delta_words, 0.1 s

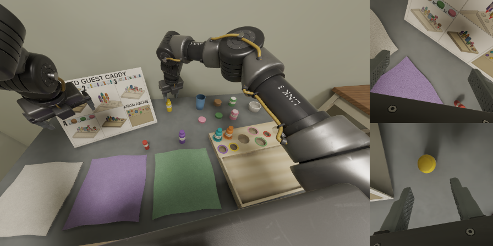R -77 430 564, -12 96 23, 88 0 47, 52. L -365 292 288, -35 87 33, 69 0 72, 110. Base. Head -11 49. Camera 555, 0 75 66, 100 0 0

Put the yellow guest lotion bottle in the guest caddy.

R left 12 down 1 away 12 tipaway 1 cw 1 L right 1 B500500500
